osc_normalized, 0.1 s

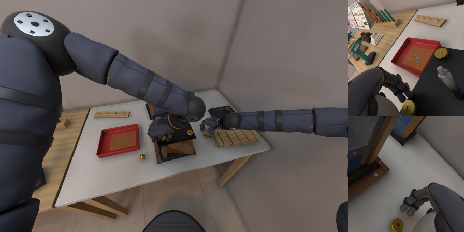R 548 -186 38, 0 1 -100, 89 45 0, 37, tips 15 21 124, 24 73 125, 6 73 125, -9 40 66, -21 39 60. L 416 49 180, 0 0 -100, -25 -97 0, 30, tips 15 -25 125, 23 -69 126, 6 -69 126, -10 -40 66, -21 -39 60. Base. Head 0 45. Camera 132 0 589, 71 0 -70, 0 -100 0

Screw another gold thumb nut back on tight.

[0.000, 0.000, 0.000, 0.000, 0.000, 0.000, 0.23, 0.000, 0.000, 0.000, 0.000, 0.000, 0.000, 0.000, 0.000, 0.000, 0.000, 0.000, 0.000, 0.000, 0.000, 0.000, 0.000, 0.000, 0.000, 0.001, -0.002, 0.211, 0.57, 0.003, 0.008, -0.003, 0.000, -0.006, -0.003, 0.000, -0.009, -0.003, 0.000, 0.000, 0.000, 0.000, 0.000, 0.000, 0.000, 0.000, 0.000, 0.000, 0.000]
